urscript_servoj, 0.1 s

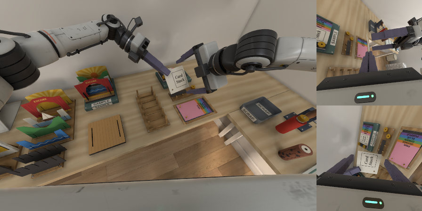R joints 100 55 -99 125 -119 57 -36, 518 -131 188, 60 30 -74, -66 -34 -67, 122. L joints 91 14 -99 48 -26 76 -25, 538 -54 196, -30 -78 -55, -60 -30 75, 1. Torso joints 344. Base. Head -2 54. Camera 143 -3 504, 59 -2 -81, -4 -100 0
servoj([1.7471, 0.9580, -1.7285, 2.1890, -2.0738, 1.0010, -0.6283]) # right
rq_move(13) # right
servoj([1.5829, 0.2464, -1.7297, 0.8453, -0.4599, 1.3194, -0.4337]) # left
rq_move(253) # left
set_torso([0.344])
set_base([0.000, 0.000, 0.0000])
set_head([-0.0419, 0.9391])

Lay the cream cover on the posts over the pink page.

servoj([1.7475, 0.9575, -1.7284, 2.1872, -2.0716, 1.0017, -0.6299]) # right
servoj([1.5847, 0.2501, -1.7308, 0.8536, -0.4618, 1.3126, -0.4317]) # left
rq_move(255) # left
set_base([0.000, 0.000, -0.0001])
